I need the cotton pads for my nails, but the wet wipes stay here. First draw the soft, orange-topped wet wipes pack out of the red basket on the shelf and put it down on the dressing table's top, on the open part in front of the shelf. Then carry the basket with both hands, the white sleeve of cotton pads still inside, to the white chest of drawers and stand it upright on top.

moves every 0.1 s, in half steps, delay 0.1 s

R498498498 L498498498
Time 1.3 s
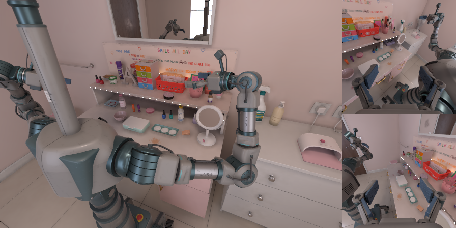C536 R521565398423518561562500579096e559628332 L385570404590538523532480407096e305615422

B501503500
B504512499
B508524498
L489500505 B513535497
R481492508 B516545496
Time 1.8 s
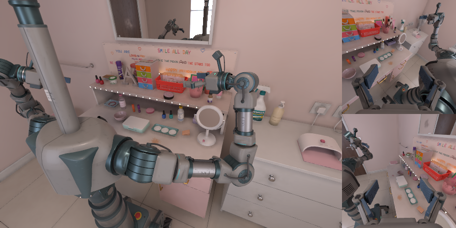C536 R518566401423517561562500578096e555627335 L382569407589539523532481407096e302615425

B519553496
B521558496
B522559495
B522559495
B521558495
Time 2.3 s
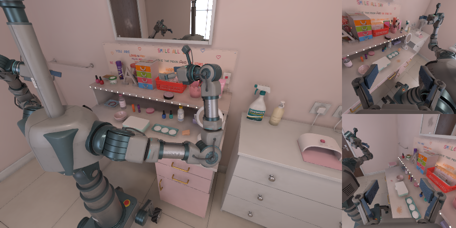C536 R489565424424518562564500577096e527627357 L354570433590538521530480407096e276616452

B520554496
B518548496
B515540497
B511531498
B507519499
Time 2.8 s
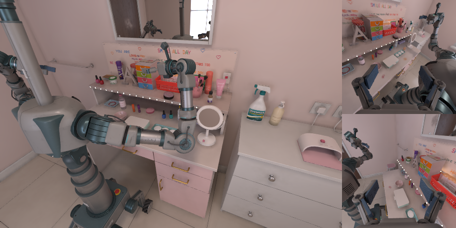C536 R472565440425518563565500576096e510628371 L336570450590538520529480406096e259615469

B503508499
B508501499
B520499500
B535500500
B547501499
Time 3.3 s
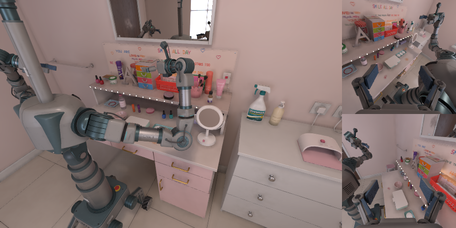C536 R473565444425517564565499576096e508628377 L338569455590538520529481406096e257613475

B556501498
B559501499
B558501499
B553500499
B545499499
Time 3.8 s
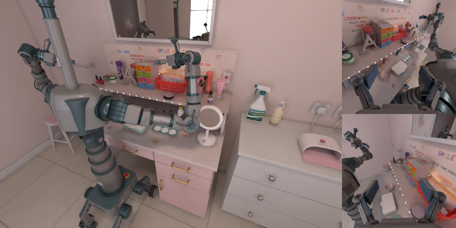C536 R486565476425518564565500576096e521627408 L350570488590538519528480406096e271615508

B532499499
B518499499
hold
hold
hold
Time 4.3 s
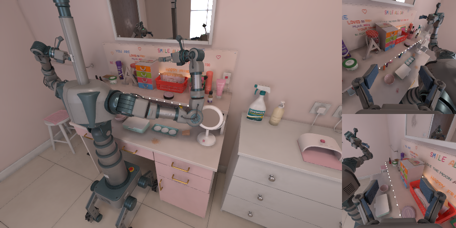C536 R490565484425518564565500576096e525627416 L355570496590538519528480406096e276615517

hold
hold
hold
hold
R502502502496506498460 L520500498502504504460
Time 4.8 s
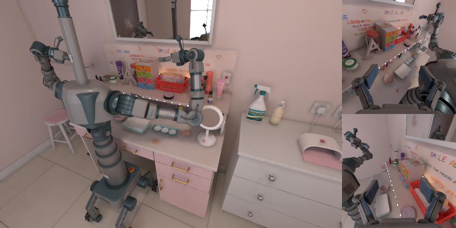C536 R490565484425518564565500576096e525628416 L354570495590538519528480406096e275615517

R509508509490512497460 L543504503505508509460
R514510513486514498460 L553506504505508511460
R515510510486516498460 L557508501506510513460e466444468
R513510511486516498460 L557508503505510511460e493444493
R516512514484518498474 L569508506508512513479e560454561
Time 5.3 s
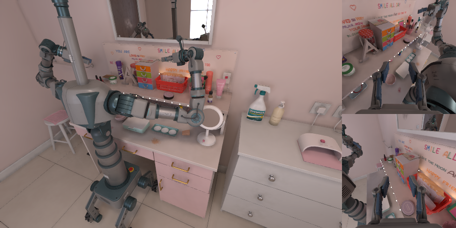C536 R493568487434528570574507567033e527623412 L368572497587548514522487403033e270603512

R521518522479522496500 L589510508508516517500
R525522523475526497500 L606512508511518521500
R524522519475528497500 L607514504511518523500
R524520517475528495500 L607514502513516523500
R522518520475526495500 L605516504513516523500
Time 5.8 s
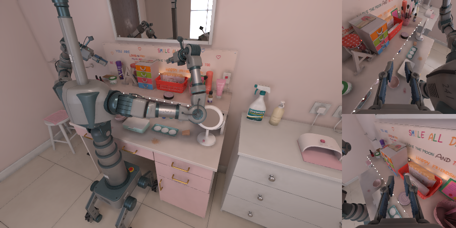C536 R498574493450544575586516548025e528616407 L392576499579562505509497400029e297592533

R523518522477526495500 L604516508511518523500e618466528
R523520522477528495500 L604514508511518523500e607466518
R520520520475528495500 L602514508511518521500e610470507
R518520520475526495500 L602514508511518521500e609476501
R521516522475526495500 L602514510512518521500e614478493
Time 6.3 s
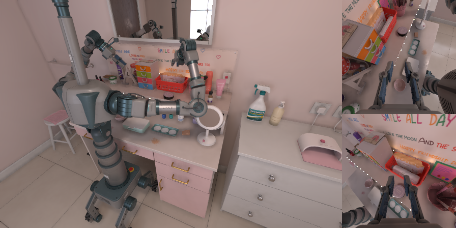C536 R505580499471563572596520521025e529610412 L421580501564577499492506401029e329582540

R520518520475528495500 L602514508512518521500e611478485
R520518520475528495500 L602512508511516521500
R520518520475526495500e496476537 L602512508511516523500
R518520520475526495500e497474527 L596514509513518523500
R520518520475526495500e495466529 L588514510513520523500
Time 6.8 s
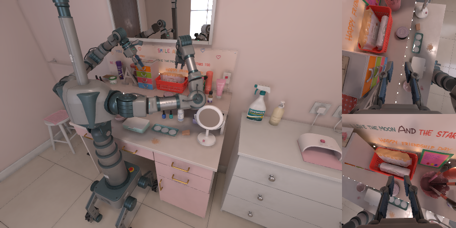C536 R512586505491580560598518492025e528605422 L449585504545589498473511404029e358575535

R518518518475526495500e495468527 L576516513510516519500
R514514516477526495500e493470529 L563518519505510511500
R512516517479524494500e493476527 L553528526504504504500
R512518517481522496500e493474523 L546534535
R515534522488514497500e497484510 L541544540
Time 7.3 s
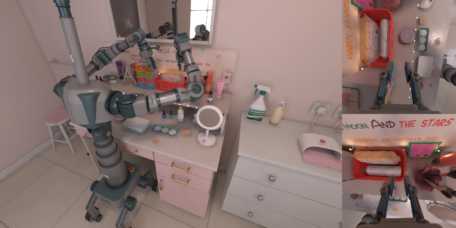C536 R517592511506591541594509466025e526596430 L469592510533595499462513408029e378573526

R518548532496506498500e499504506 L537546542500500498500
R518556532e501520506 L531546539
R511544527 L524532531
R504530514 L512522519
hold
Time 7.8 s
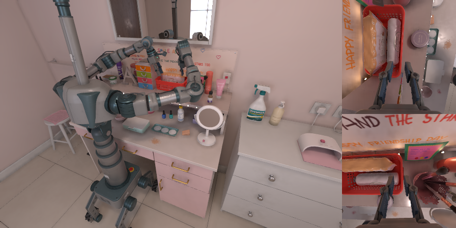C536 R522605518508593537592507462025e526596431 L478603520533594499462512408029e384579525

hold
hold
hold
hold
R494494499 L494496497
L494494497
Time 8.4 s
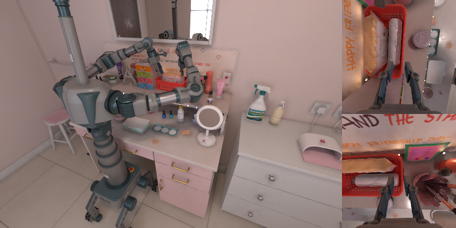C536 R522606519508592537592507462025e526597431 L478603520533594499462513408029e384580525

hold
L496496498
hold
hold
R504506498 L502508496500502500500
R512520497 L507522491
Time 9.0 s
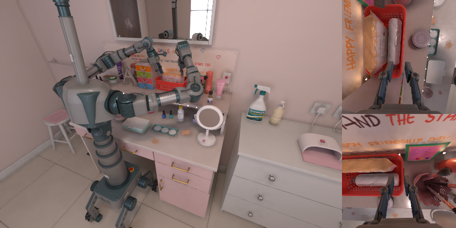C536 R522606519508592537592507462025e526597431 L478603520534594499462513408029e384580525

R516532500498502500500 L511534489
R515538504 L515540488
R509540509 L515540488502502500500
R503536512 L513536490
R501534512 L509534493
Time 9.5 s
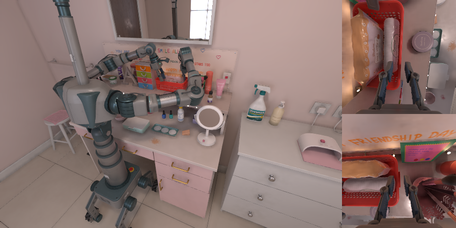C536 R526617521508593536592507461025e527602430 L483614517533594499461513409029e387586524

R500534514 L508532497
R500532514 L508528497
R499526512502500500475 L506524497500500500478
R499516506 L502514498
R496504500
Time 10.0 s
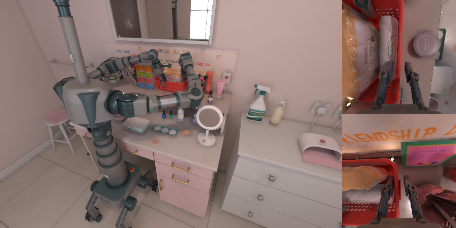C536 R526625524508593537592507461019e527605430 L485622517533594499461513409029e389589524

hold
R496496498
hold
hold
hold
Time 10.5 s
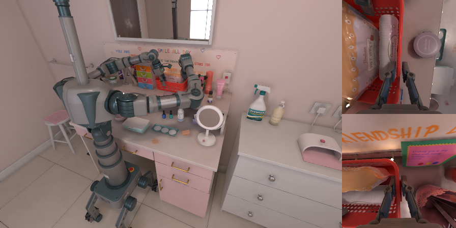C536 R526625524508593537592507461011e527605430 L485622517533594499461513409006e389590524

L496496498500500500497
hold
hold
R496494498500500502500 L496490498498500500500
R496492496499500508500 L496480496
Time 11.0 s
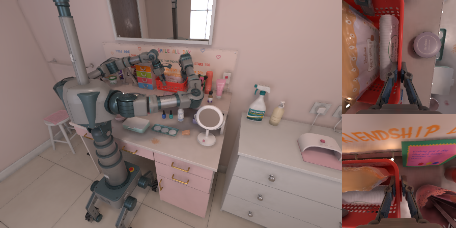C536 R526625524508593537592507461011e527605430 L485622517533594499461513409006e389590524

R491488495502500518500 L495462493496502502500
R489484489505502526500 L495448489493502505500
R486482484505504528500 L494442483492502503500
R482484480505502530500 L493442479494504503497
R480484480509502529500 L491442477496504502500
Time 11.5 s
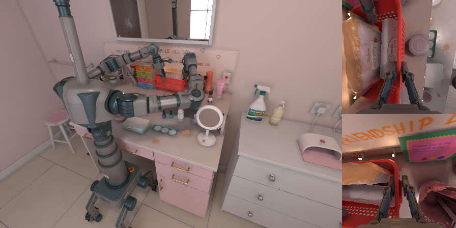C536 R524623522491592537588525460016e527605429 L485612515529596493459506409012e391585520

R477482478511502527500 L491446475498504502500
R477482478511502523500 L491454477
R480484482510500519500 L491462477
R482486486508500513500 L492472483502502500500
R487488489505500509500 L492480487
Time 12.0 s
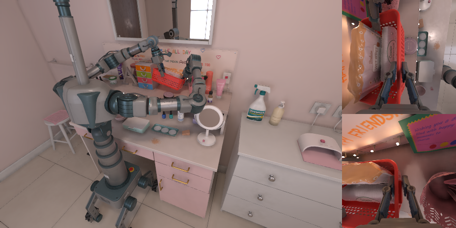C536 R520620517472585545580546462017e528607421 L483601509526596491456504410012e393577516

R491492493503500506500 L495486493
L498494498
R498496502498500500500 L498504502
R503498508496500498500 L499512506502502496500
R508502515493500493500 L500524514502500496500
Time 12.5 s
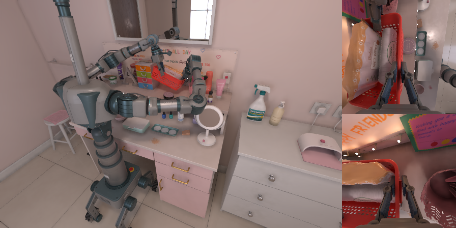C536 R520620516473585546580546463013e528608419 L483600509525596491456503410008e394576515

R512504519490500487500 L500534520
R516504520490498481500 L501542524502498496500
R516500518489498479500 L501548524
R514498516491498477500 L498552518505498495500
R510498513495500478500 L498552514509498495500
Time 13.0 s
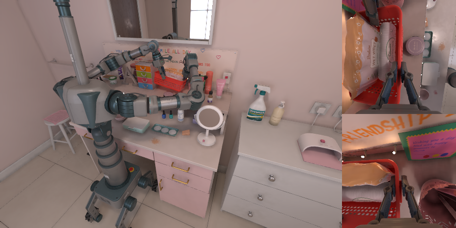C536 R525623522493593537589522461012e527606429 L485611515530595492459506409007e391584520

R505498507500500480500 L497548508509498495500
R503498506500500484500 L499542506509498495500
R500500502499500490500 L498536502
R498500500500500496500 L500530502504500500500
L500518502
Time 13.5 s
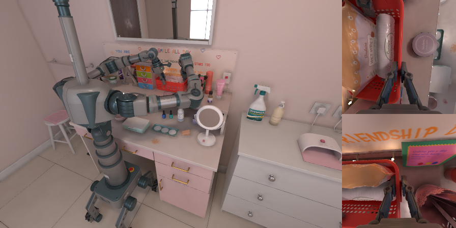C536 R526625524509592537592507461012e527605430 L485621517533594498460512409007e389588524

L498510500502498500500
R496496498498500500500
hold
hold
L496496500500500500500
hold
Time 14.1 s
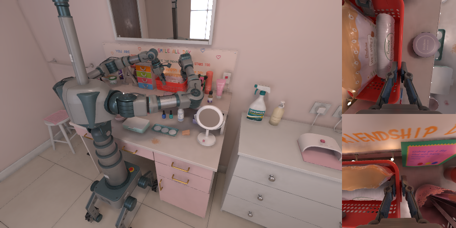C536 R526625524509592537592507461011e527605430 L485621517534594499461513409006e388589524

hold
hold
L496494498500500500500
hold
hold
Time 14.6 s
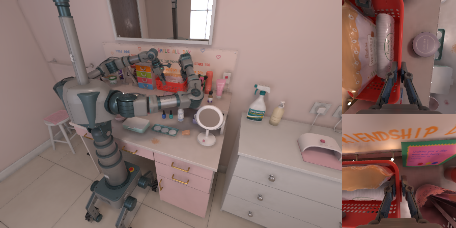C536 R526625524509593537592507461011e526605430 L485621517533594498460513409006e388589524

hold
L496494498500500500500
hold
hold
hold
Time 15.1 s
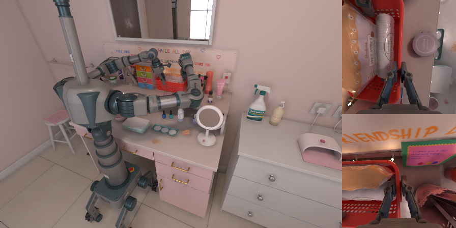C536 R526625524509593536592507461011e526605431 L485620517533594498460512409006e388589524

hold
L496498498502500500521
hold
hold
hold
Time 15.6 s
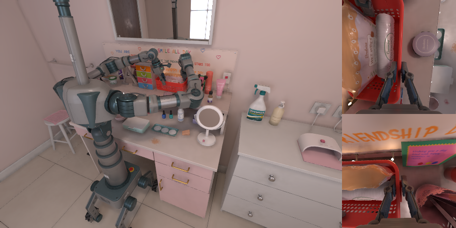C536 R526625524509593537592507461011e527605430 L485621517533594499460513409016e388589524

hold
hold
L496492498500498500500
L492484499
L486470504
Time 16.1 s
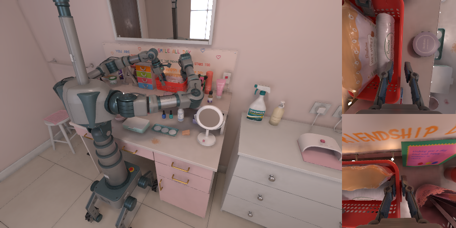C536 R526625524509593537592507461011e527605430 L484620517533594499460513409027e388588524

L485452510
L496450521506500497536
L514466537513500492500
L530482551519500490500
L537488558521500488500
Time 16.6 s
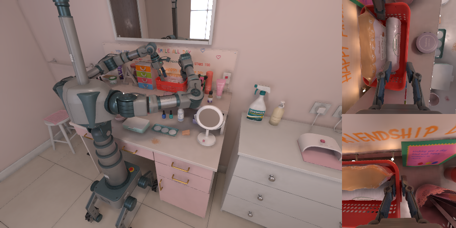C536 R526625524509593537592507461011e527605430 L485611522535593503461518410045e388583523

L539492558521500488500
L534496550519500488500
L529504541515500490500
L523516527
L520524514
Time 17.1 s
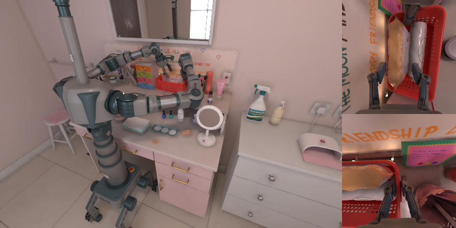C536 R526625524509593537592507461011e527605430 L495611536544588518463536414063e393583519

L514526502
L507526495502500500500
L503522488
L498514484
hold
